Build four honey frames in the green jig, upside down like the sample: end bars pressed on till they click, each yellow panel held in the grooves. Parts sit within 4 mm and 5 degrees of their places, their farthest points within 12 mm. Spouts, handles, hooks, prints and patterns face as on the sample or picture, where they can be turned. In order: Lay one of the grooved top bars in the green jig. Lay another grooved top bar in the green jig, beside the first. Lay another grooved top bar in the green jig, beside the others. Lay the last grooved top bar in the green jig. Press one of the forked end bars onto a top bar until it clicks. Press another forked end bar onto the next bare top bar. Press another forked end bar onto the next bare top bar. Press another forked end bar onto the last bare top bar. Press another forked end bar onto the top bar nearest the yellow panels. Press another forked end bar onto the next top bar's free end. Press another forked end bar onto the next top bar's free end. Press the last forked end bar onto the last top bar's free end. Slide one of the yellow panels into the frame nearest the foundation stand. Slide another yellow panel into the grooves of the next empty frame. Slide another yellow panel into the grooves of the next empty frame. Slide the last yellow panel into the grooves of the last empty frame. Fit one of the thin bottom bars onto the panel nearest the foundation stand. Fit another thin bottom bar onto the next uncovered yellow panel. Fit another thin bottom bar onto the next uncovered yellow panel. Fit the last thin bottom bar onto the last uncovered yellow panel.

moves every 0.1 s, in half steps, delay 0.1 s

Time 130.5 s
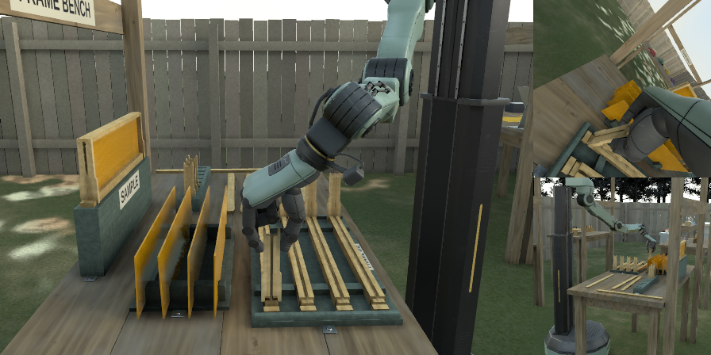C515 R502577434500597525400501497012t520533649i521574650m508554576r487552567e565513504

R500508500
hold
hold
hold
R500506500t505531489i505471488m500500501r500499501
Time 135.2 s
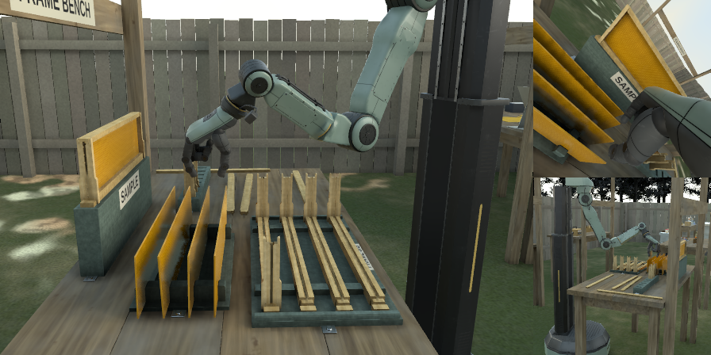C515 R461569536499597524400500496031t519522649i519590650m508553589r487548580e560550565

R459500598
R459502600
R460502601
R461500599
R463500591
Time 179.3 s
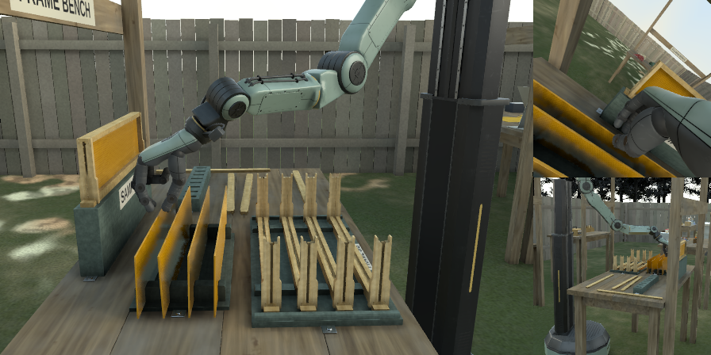C515 R443575482489599499401489496012t520540648i531572650m508572650r486549579e546509541

R499528497
R500524500
R500516500
hold
hold
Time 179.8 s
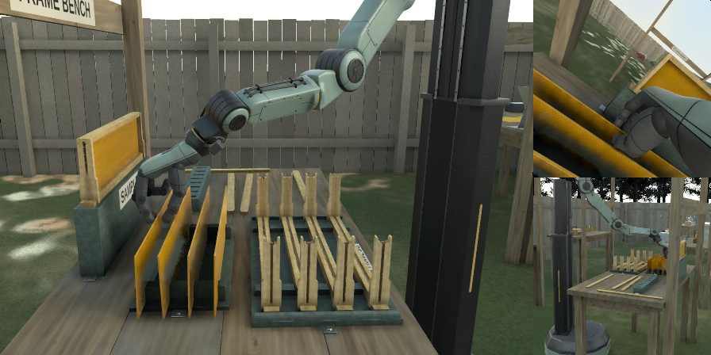C515 R443581482489599500401489496012t520540648i531572650m508572650r486549579e545508540

hold
hold
Rt500503500i500498500m500497500
Rt500504500i500496500m500495500
Rt500504500i500496500
Rt500504500i500496500m500495500
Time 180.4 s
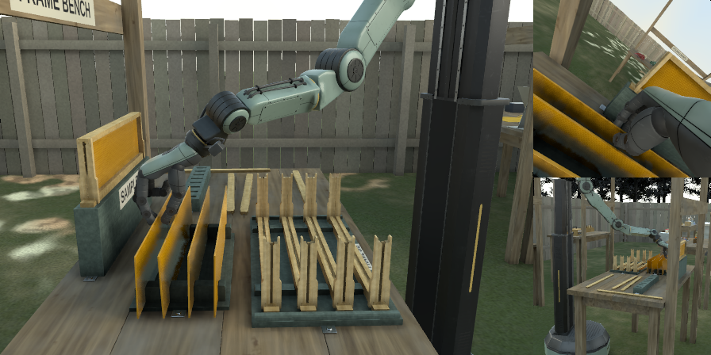C515 R443581482489599499401489496006t520543648i531569650m508568650r486549579e545508540

Rt500503500i500496500m500495500
Rt500503500i500496500m500495500
Rt499500500i500499500m500499500
Rt500506498i499499499m500498498r500500499
Rt501512496i499496498m500496497r500500496
Rt502515494i499494497m500493496
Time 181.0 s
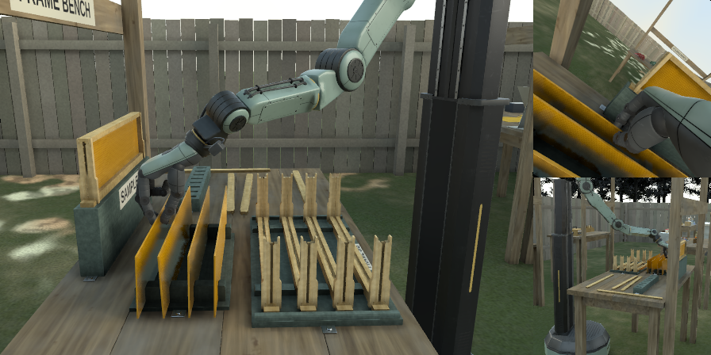C515 R443581482489599499401489496000t519545649i531565650m508565650r486549579e545508540

Rt502514495i499494498r500500496
Rr500500497
Rr500500497
Rr500501497
Rr500501497
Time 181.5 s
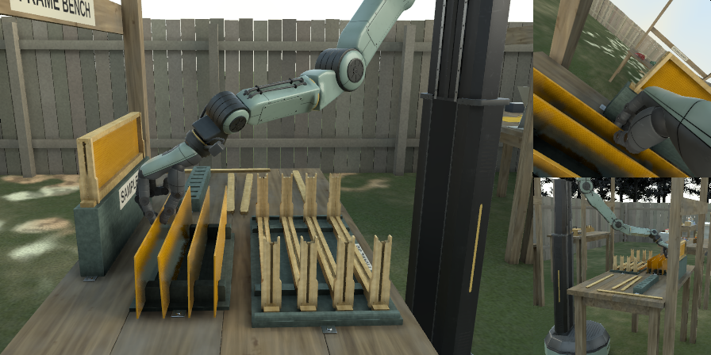C515 R443582482489599499401489496000t520547648i531564649m509564650r486549573e545508540

R500492500
R500480500r500501497
R500460500
R502436501
R506418501r500501499
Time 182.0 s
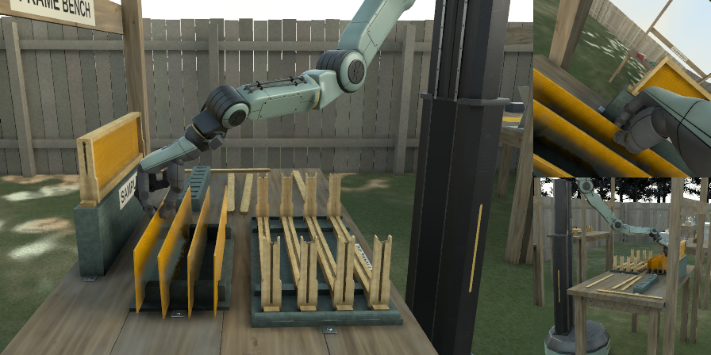C515 R443577482489599499401489496000t520547648i531564650m509564650r486550569e546509541

R510408502
R524410505501500498500
R541414506
R565428508
R586450513
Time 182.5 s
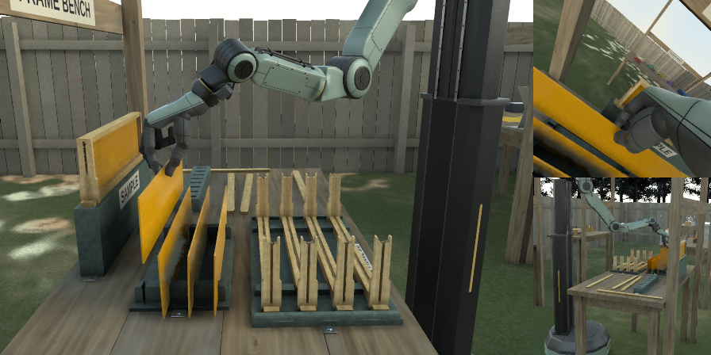C515 R449553482489599499401489496000t520547648i531565650m509564649r486551568e550513543

R601468515
R607480516502500496500
R608488514
R608492514502500496500
R603494514
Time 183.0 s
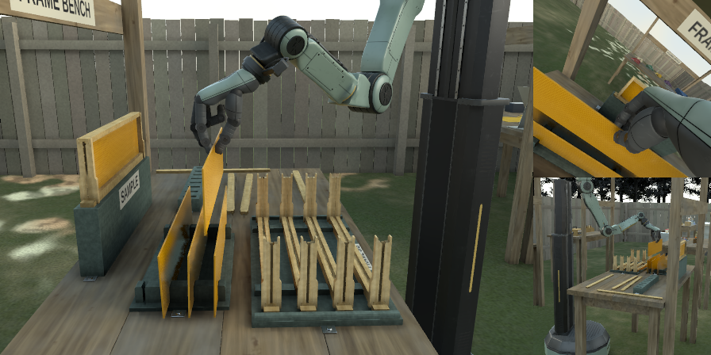C515 R476544486489599499401489496000t520547648i531565650m509564649r486551568e567523550

R594498515
R576500511
R549500507502500496500
R525500503
hold
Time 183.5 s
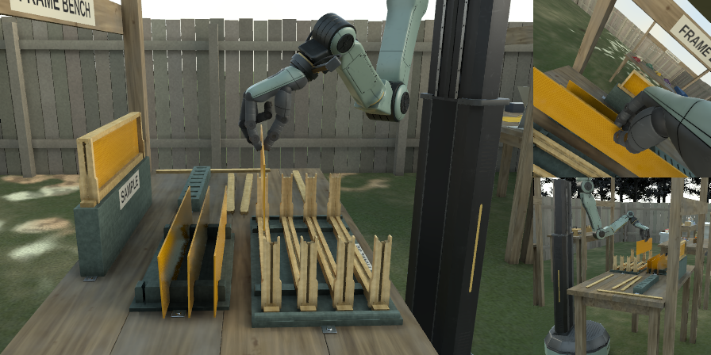C515 R499543489490599499401490496000t520547648i531565650m509564649r486551568e579529557

hold
R500500500
hold
Rr500499503
hold
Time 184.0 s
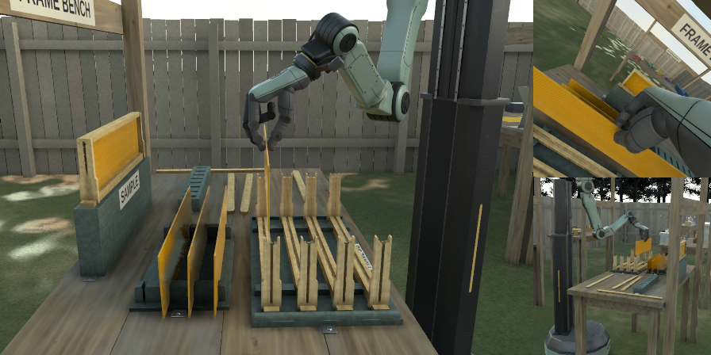C515 R500543489491600500400491496000t520547648i531565650m509564649r486551568e579529557

hold
Rr500499502
hold
Rr500498501
hold
hold
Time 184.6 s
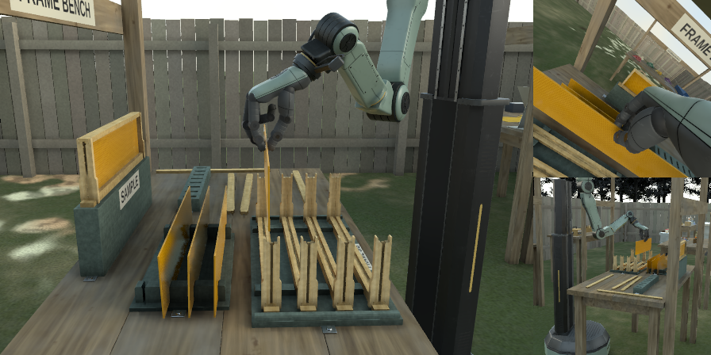C515 R500543489491600500400491496000t520547648i531565650m509564649r486549572e579529557

hold
hold
R503506499499498502500
R503514497499496502500
R501516498501496503500
R500514500
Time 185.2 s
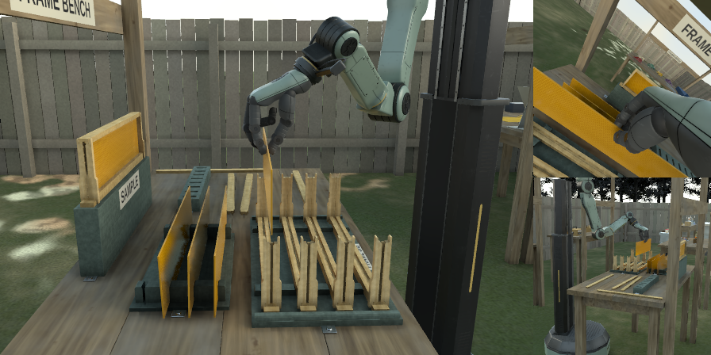C515 R500546489490600500401490494000t520547648i531565650m509564649r486548572e580529559

R500514500
R501512498
R501508498
R501504498498500499500
R499506502
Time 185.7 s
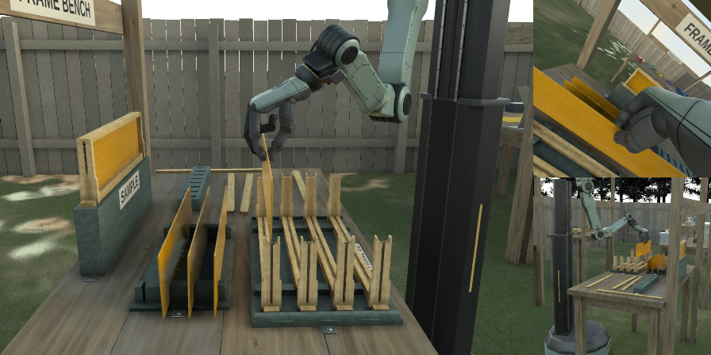C515 R500549489490599500401490494000t520547648i531565650m509564649r486548572e581530560

R500508504496500500500
R500506504
hold
hold
hold
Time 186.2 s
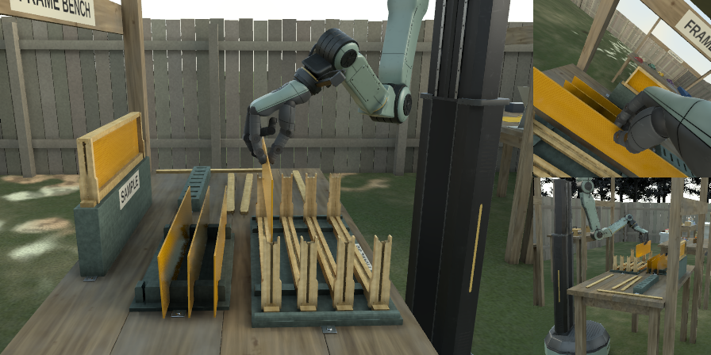C515 R500550489490599497401490494000t520547648i531565650m509564649r486548572e582530561

R500510500
R500524500
R500542500
R500556500
R500564500
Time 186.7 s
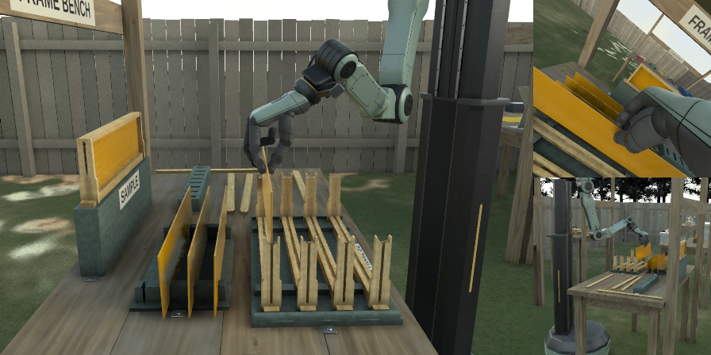C515 R500557489490599498401490494000t520547648i531565650m509564649r486548572e583531563

R500562500
R500558500500500500500
R502552501
R502538501
R500526500
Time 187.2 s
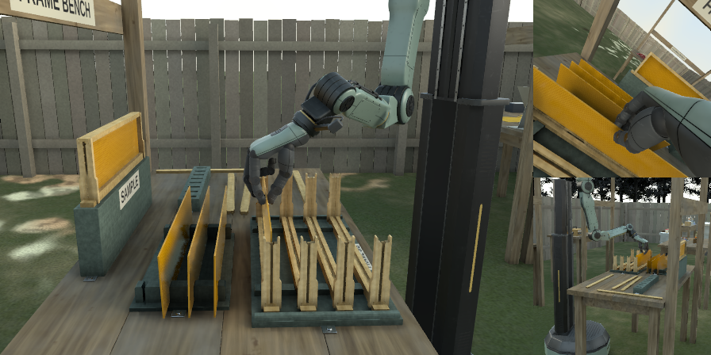C515 R500574489490599498401490494000t520547648i531565650m509564649r486548572e585531566

R500518500
R501514503
R500506500
hold
hold
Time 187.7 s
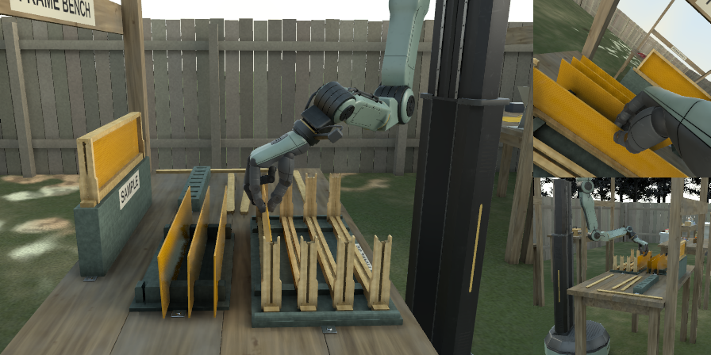C515 R500577489490599498401490494000t520547648i531565650m509564649r486548572e585532566

R500502500t501507498i499497499m500497499r500499501
Rt501500500i500499500m500499500r500500501
R500500500t500499500i500501500m500501500r500501500
Rr500501499
R500490500t500500499i500501500m500501500
R500478500t500499500i500502500m500501500
R498464499t500495500i500505500m500505500r500500501
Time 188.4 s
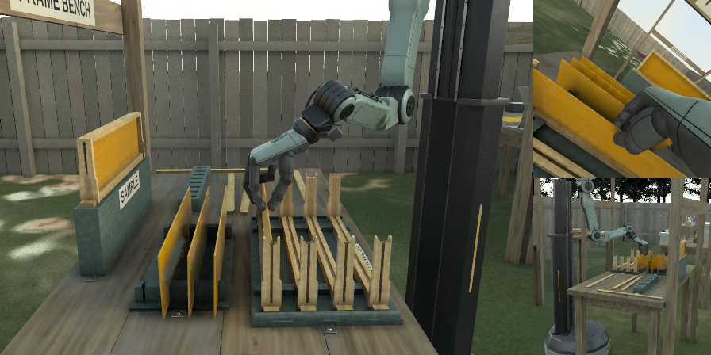C515 R500576489490599498401490494002t520545648i531566650m509566650r486549572e585532566

R494458499t500491501i500509500m500510500r500500504
R478470496t500493500r500500506
R459488494503500499500m499505500r500500505
R436502491r500500503
R417510488501502498500r500500502
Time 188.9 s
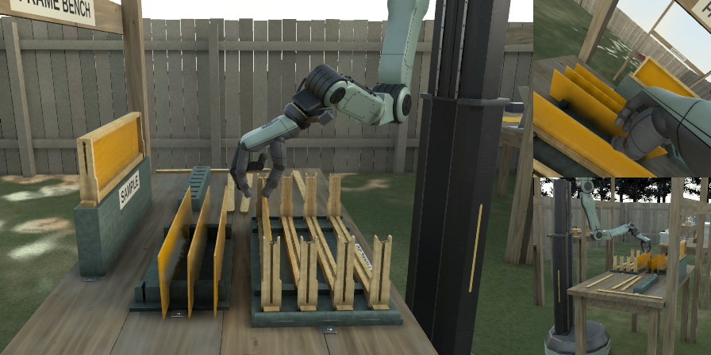C515 R493569488490600499401490494020t520537648i531575650m508576650r486548578e582530563

R409514487
R405514487501502498500t499500501
R405512487501502498500
R406512485
R415512488500502500500
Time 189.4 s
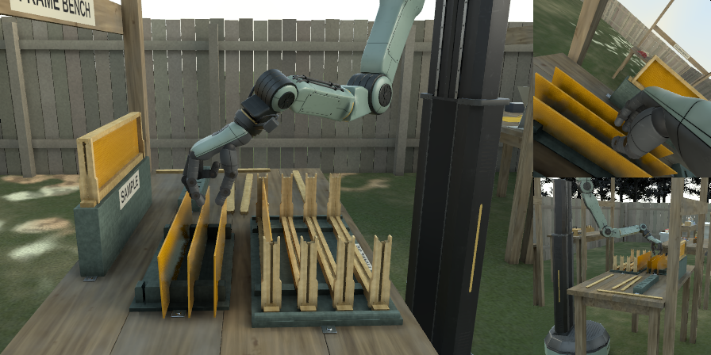C515 R468572484493600500400493495020t519537649i531576650m508576650r486548579e565523551

R430510490
R451506493
R471502496
R489500499
R498500499498500499500
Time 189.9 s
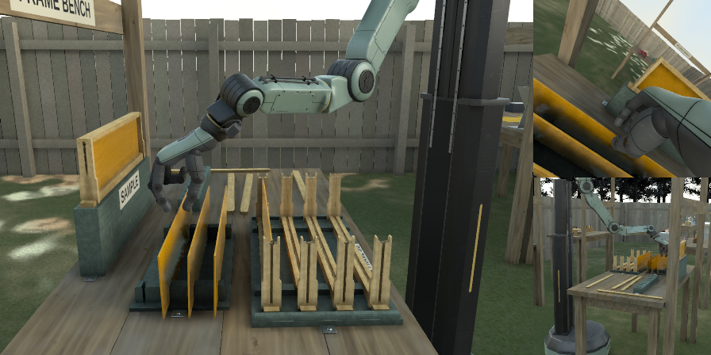C515 R453574482493600500400493496020t519537649i531576650m508576650r486548579e552514544

hold
R500500500
R500502500t500503500i500499500m500499500
R500508500t500506500i500495500m500495500
R500516500t500506500
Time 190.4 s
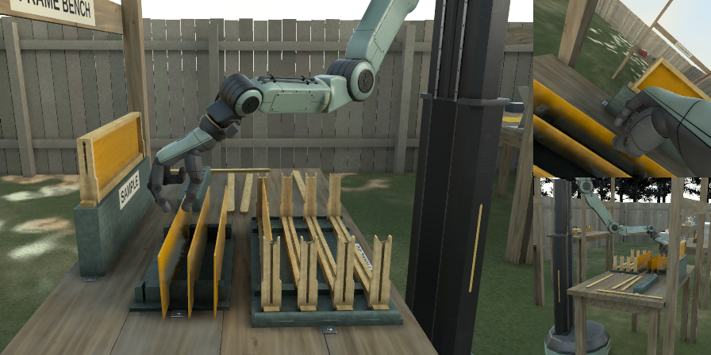C515 R453575482494600499400494496018t519538649i531575650m508575650r486548579e552514544

R501524498502500501500t500506500i500495500m500495500
R501528498t500505500i500495500m500495500
R500524500t500505500i500495500m500495500
R500516500t500506500i500495500m500495500
Rt500502500i500494500m500495500
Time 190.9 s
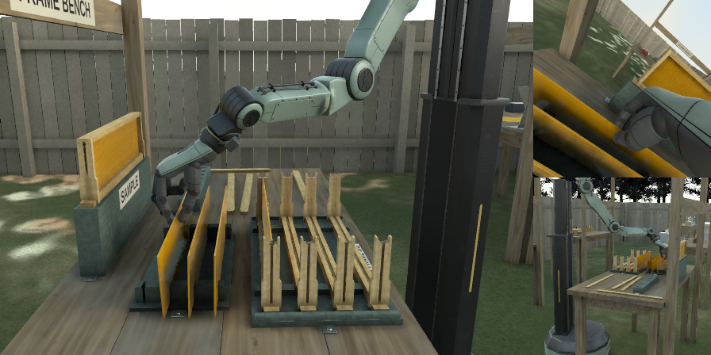C515 R453581482494600500400494496002t519547649i531567650m508567650r486548579e551513543

Rt500504498i499498499m500499499
Rt501511496i498496498m500497498r500500498
Rt502517494i498495497m499495497r500500496
Rt502516494i499493497m499494497
Rt502516494i499492497m499493496r500500497
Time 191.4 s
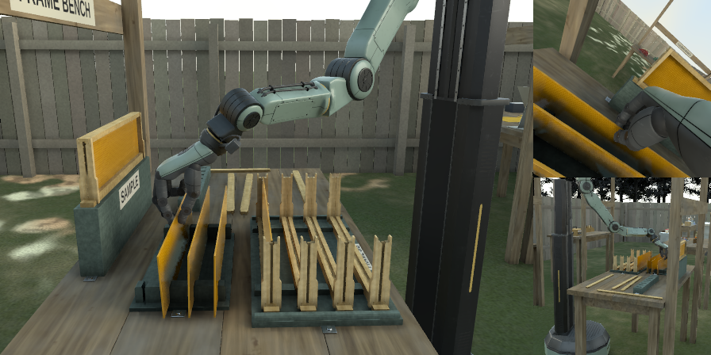C515 R453582482494600500400494496000t519548649i530566650m508566650r486548576e551513543

Rr500500497
Rm500493497r500500497
Rr500501497
Rr500501497
hold
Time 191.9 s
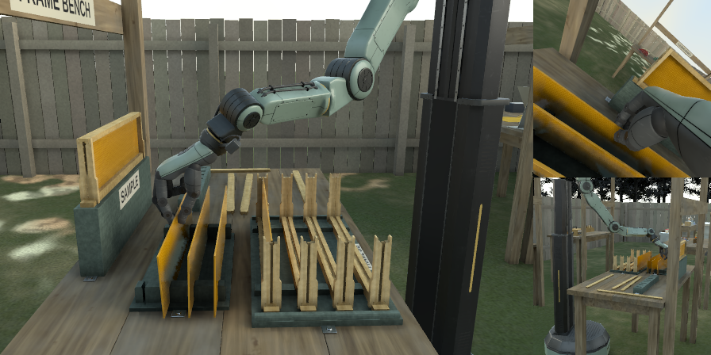C515 R453582482494600500400494496000t519549649i531566650m508566650r486549572e551513543

R500498500r500501497
hold
hold
R500486500t502515495r500502499
R500470500
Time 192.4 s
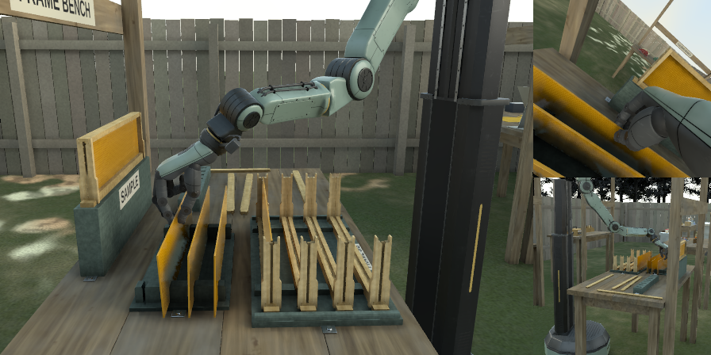C515 R453581482494600500400494496000t519549649i531566650m508566650r486550568e551513543

R500448500
R504428502
R510414502
R521412503500500500500
R535414505
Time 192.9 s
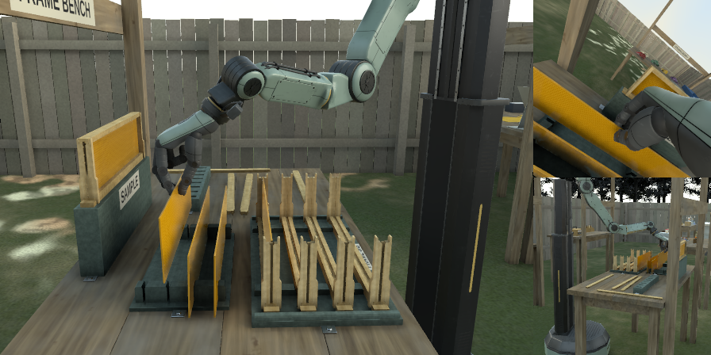C515 R454563482493600500400493496000t520548649i531565650m508566650r486552568e553515544

R552422506
R575438510
R592454511
R601466515502500501500
R603472514
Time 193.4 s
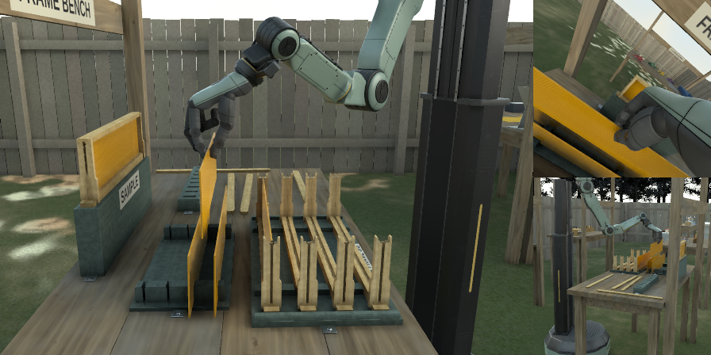C515 R473545484492600499400492496000t520548649i531565650m508566650r486552568e562521548

R606476513
R606478513
R606482513
R604486513
R589500512503500499500
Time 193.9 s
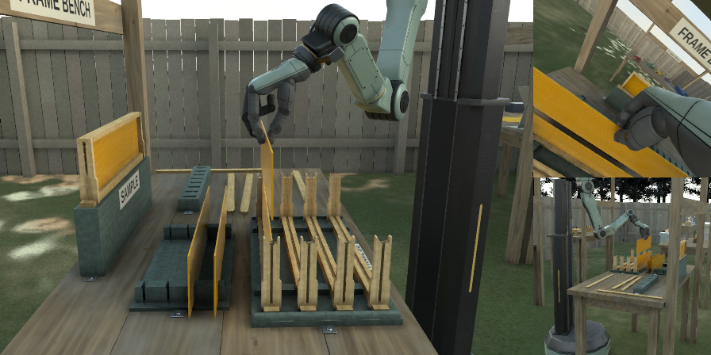C515 R503539488491600499400491496000t520548649i531565650m508566650r486552568e578528555

R570514510
R541522506501500498500
R517526501
R504518500
hold
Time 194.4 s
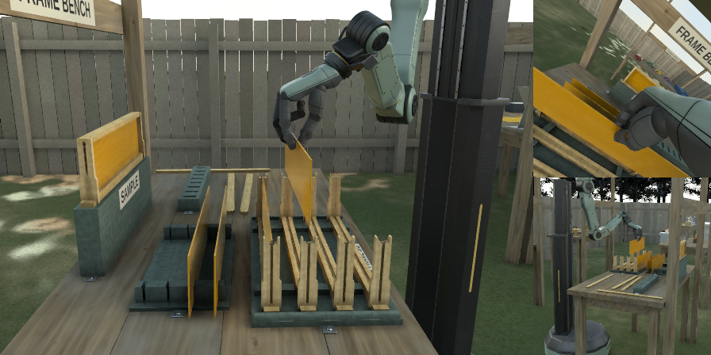C515 R516543490491600500400491496000t520548649i531565650m508566650r486552568e586531562

hold
Rr500499503
hold
hold
Rr500499501
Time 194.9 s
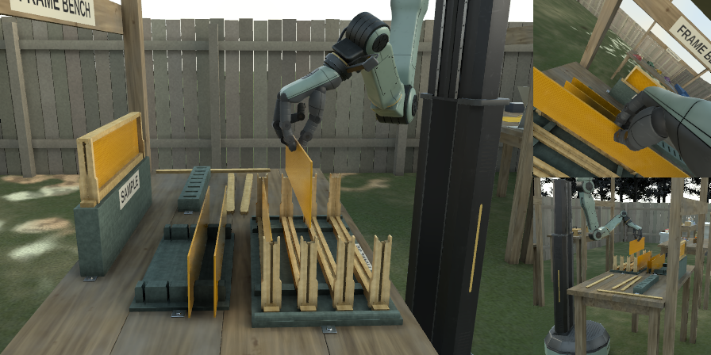C515 R516543490492600500400492496000t520548649i531565650m508566650r486551570e586531562

Rr500498501
hold
Rr500498501
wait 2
R501508498504500502500
R503516497505502503500
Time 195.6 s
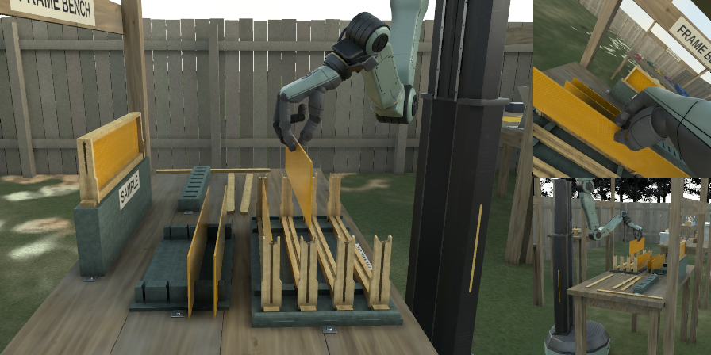C515 R516543490492600500400492496000t520548649i531565650m508566650r486548572e586531562

R503518497
R500516500
R499512502
R499510502
R500508500
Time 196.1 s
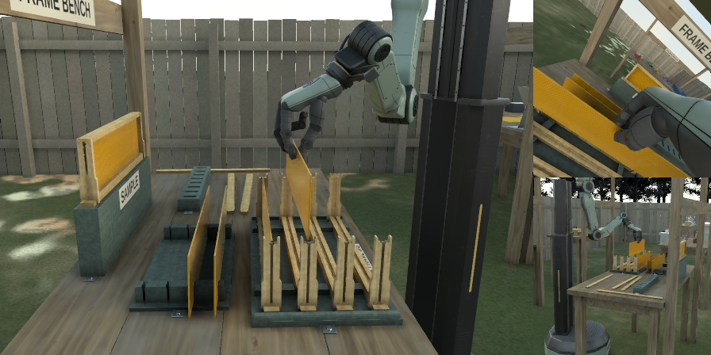C515 R516548489491600503400491497000t520548649i531565650m508566650r486548572e587531562

R501506498
R500506500498500499500
R500508504
R500506504498500499500
hold
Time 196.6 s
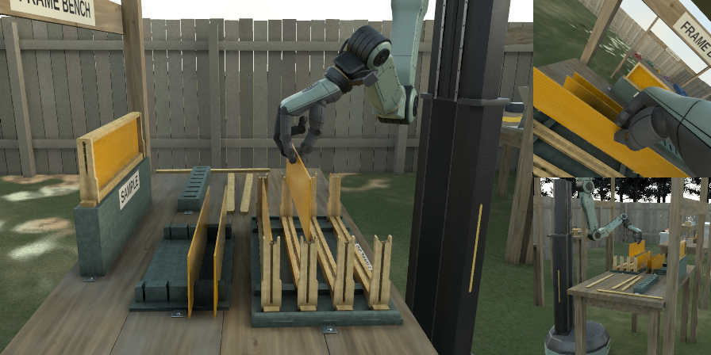C515 R516550490491600502400491497000t520548649i531565650m508566650r486548572e587531564

hold
hold
hold
R500510500
R499524502
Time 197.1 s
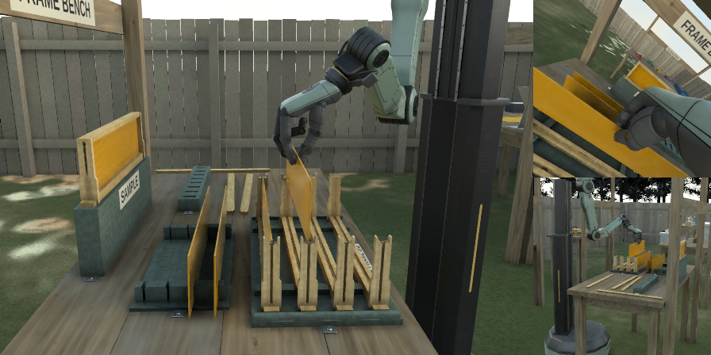C515 R516551490491600501400491497000t520548649i531565650m508566650r486548572e588531564

R499542502
R500556500
R503562499497500501500
R502562501
R500558500
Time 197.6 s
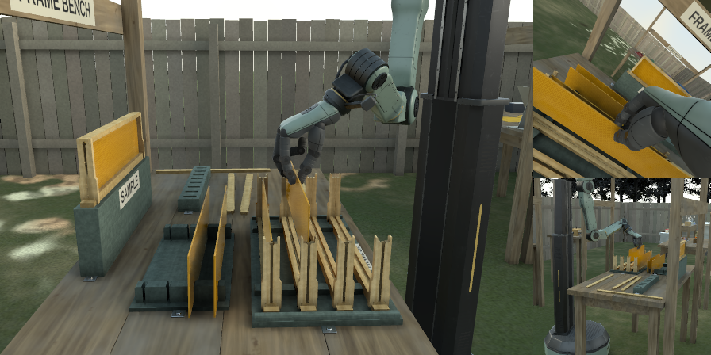C515 R516565490491600501400491497000t520548649i531565650m508566650r486548572e590532569

R500554500
R502540501
R502524501
R500516500
R500514500
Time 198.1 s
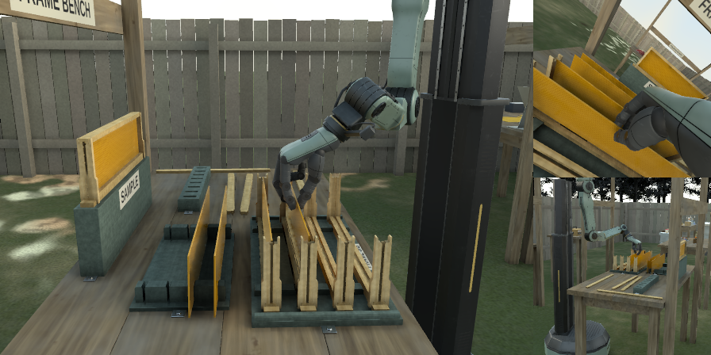C515 R516576490491600501400491497000t520548649i531565650m508566650r486548572e591533571

hold
R500504500
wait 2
R500502500t501508498i499496499m500496499r500499501
R500500500t501500500i500499500m500499500r500500501
Rt500499500i500501500m500501500r500501500
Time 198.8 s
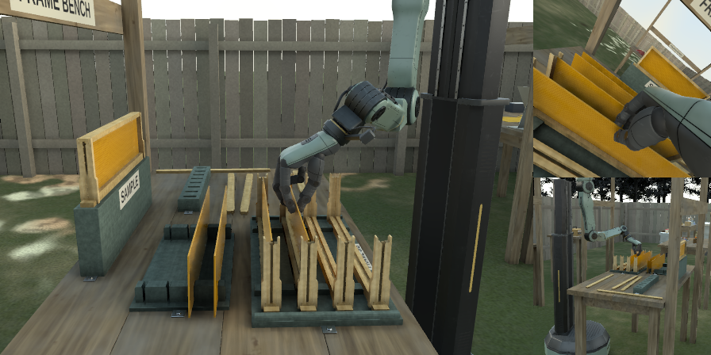C515 R516577490491600500400491497000t519548649i531565650m508566650r486548572e591533571

R500498500r500501499
R500490500t500500499i500501500m500501500
R500476500t500499500i500501500m500501500
R497454501t500495500i500505500m500505500
R491442500t500491500i500508500m500508500r500499504
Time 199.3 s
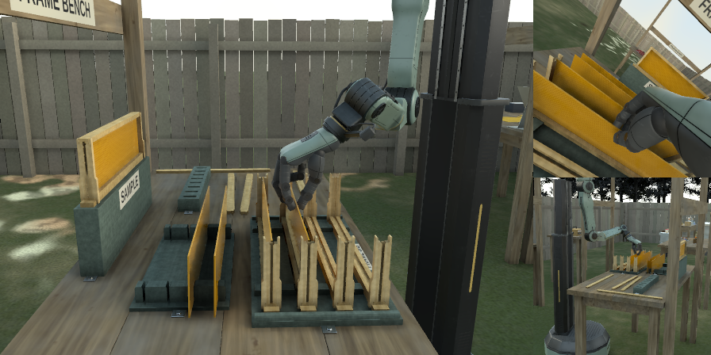C515 R516574490491600500400491497003t519545649i531567650m508568650r486549572e591533570

R473454496m500507500r500500506
R451476493r500500506
R426500488
R409514487499500502500i499501500r500500502
R403520486
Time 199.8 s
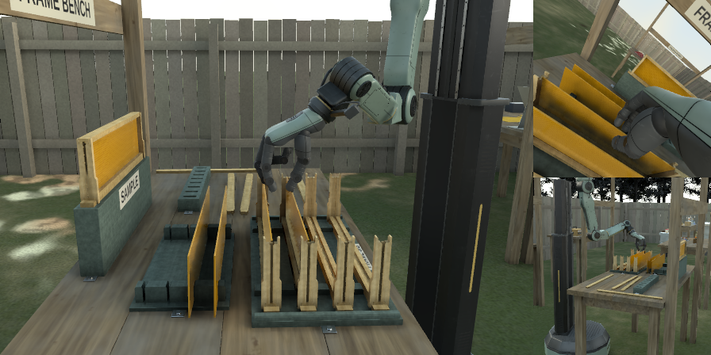C515 R506566488491600501400491497019t519537649i531575650m508576650r486548579e585531564

R401522485
R401522485498500504500
R403520486
R413518489
R425516490498500504500
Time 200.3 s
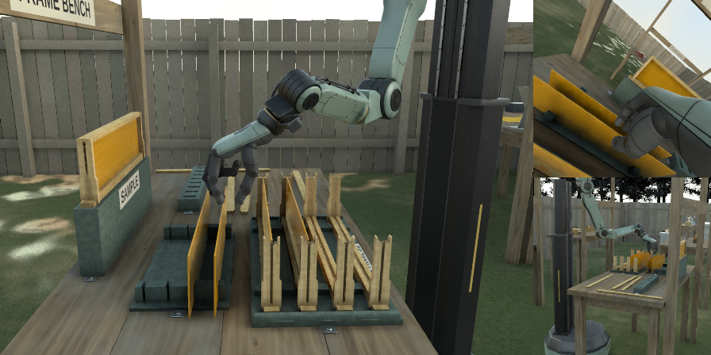C515 R478572484490600500401490497020t519537649i530576650m508576650r486548579e571526554

R446512493
R469506495
R487502499
hold
hold
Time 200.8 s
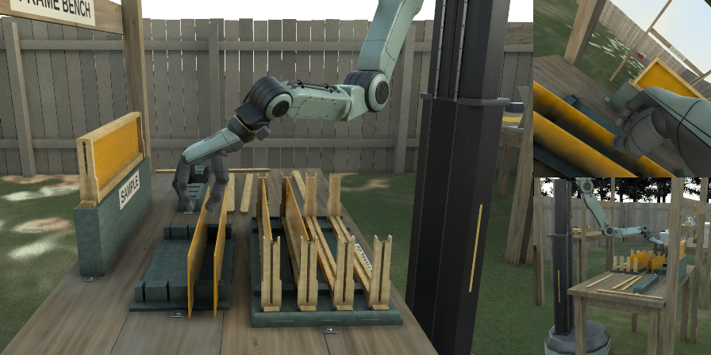C515 R465574483489599500401489497020t519537649i530576650m508576650r486548579e563521549

hold
hold
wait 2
R501502498
hold
hold
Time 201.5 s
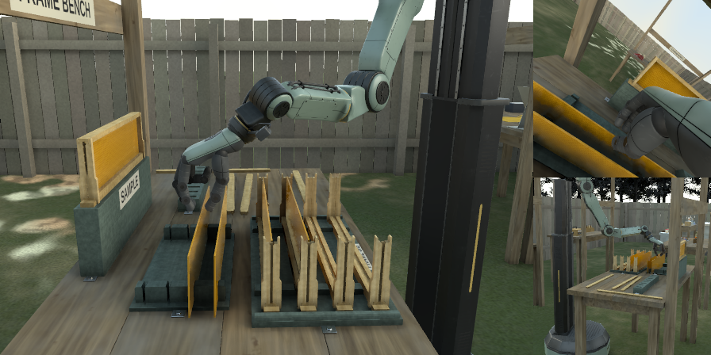C515 R465574483489599499401489497020t519537649i530576650m508576650r486548579e563521549

hold
R499508502500498500500t500504500i500496500m500496500
R499516502t500505500i500494500m500494500
R500524500t500505500i500494500m500494500
R500528500t500505500i500494500m500494500
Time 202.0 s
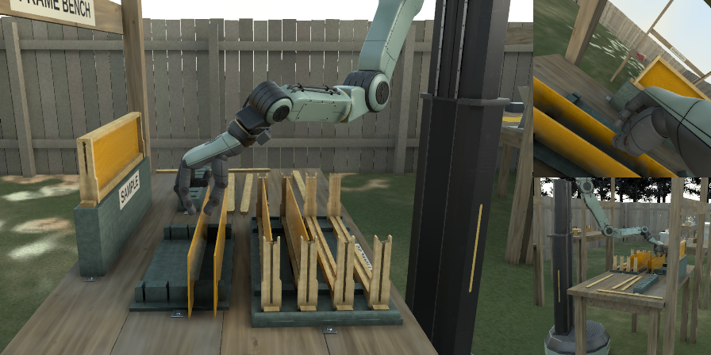C515 R465577483489599499401489496012t520541649i530571650m508571650r486548579e563521549

R500524500t500505500i500494500m500494500
R500514500t500505500i500494500m500494500
R500506500t500505500i500495500m500495500
Rt500503499i500497499m499498499
Rt501509496i499496497m499496497r500500498
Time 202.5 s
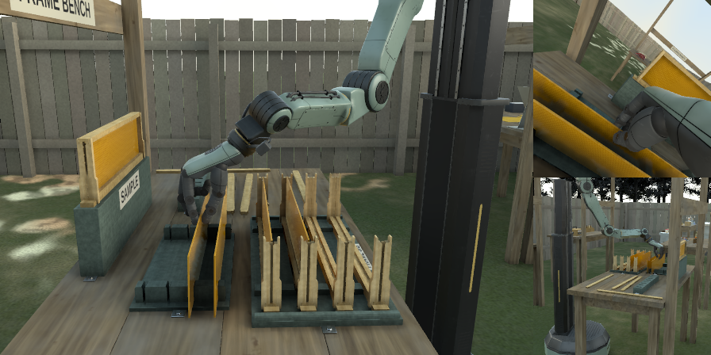C515 R465581482489599499401489496000t520545650i531564651m509564651r486548579e563521549

Rt501515494i498493496m499494495r500500496
Rt502515494m500493496
Rr500500496
Rt502514495r500500497
Rr500501497
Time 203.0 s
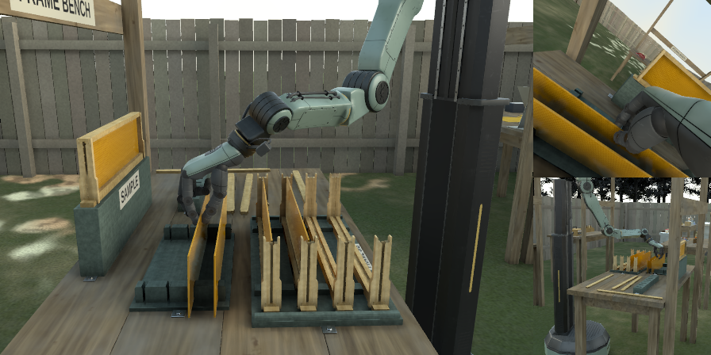C515 R465582483489599499401489496000t520547648i530564650m509564649r486548574e563521549

Rr500501497
hold
Rr500501497
R500496500
hold
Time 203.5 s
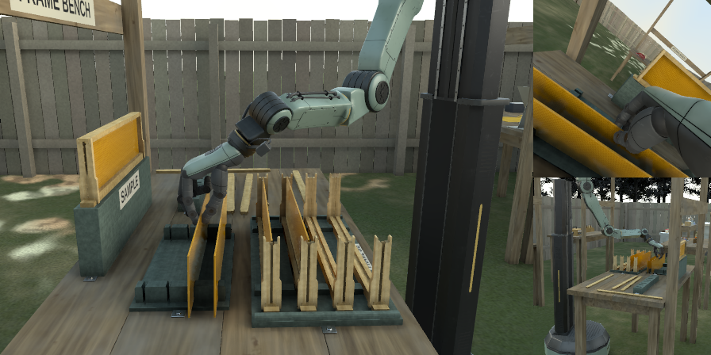C515 R465581482489599499401489496000t520547648i530564650m509564649r486550569e563521549

Rr500501498
hold
hold
R500488500
R500470500
R502446501
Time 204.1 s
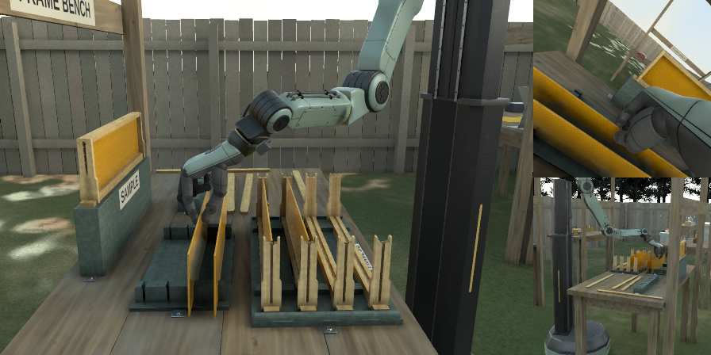C515 R465580482489599499401489496000t520547648i530564650m509564649r486551567e563521549

R504426502
R510412502
R519406502
R538408504
R557412506
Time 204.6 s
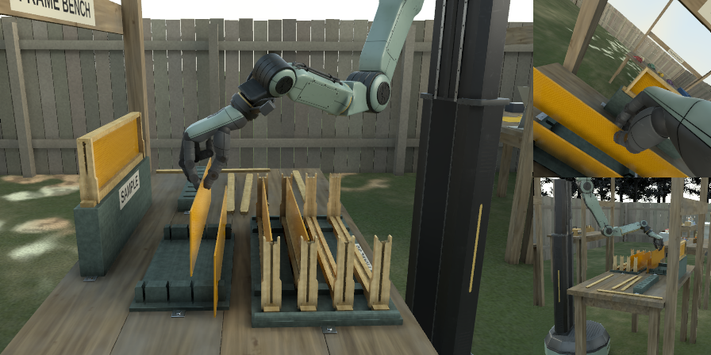C515 R467560483488599499401488496000t520547648i530564650m509564649r486551567e564522549

R577428509
R592444511502500496500
R600458513
R604470513
R609482512
